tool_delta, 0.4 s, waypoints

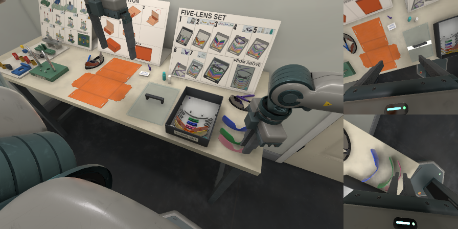R 243 482 258, 0 100 0, -4 0 -100, 16. L -193 303 551, 0 100 0, 85 0 -52, 128. Base. Camera 523, 0 77 64, 100 0 0

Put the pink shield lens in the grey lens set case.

R500499515500500500500 L500500500500500500500 B500500500
